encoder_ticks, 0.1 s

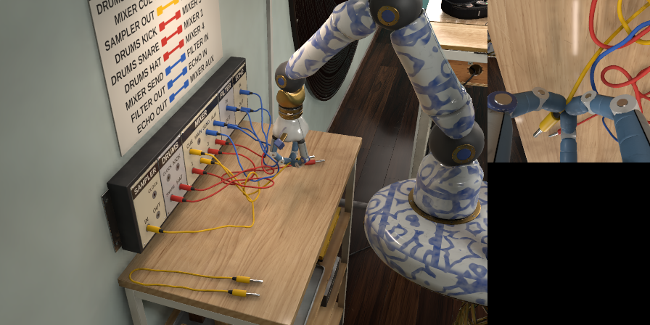R joints -21 22 -31 119 16 43 10, 447 -40 97, 0 -1 -100, 86 -50 0, 1, tips 0 -12 132, 3 3 133, -8 4 132. Torso joints 582. Base. Camera 90 1079 896, 33 -76 -56, -93 -37 -5
1809,2301,1693,3402,2234,2534,2158,1,0,-12,132,3,3,133,-8,4,132,582,0,0,2048

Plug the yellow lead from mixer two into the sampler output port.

1782,2266,1694,3381,2187,2584,2151,0,0,-6,128,-6,-4,125,-1,0,125,582,0,0,2048
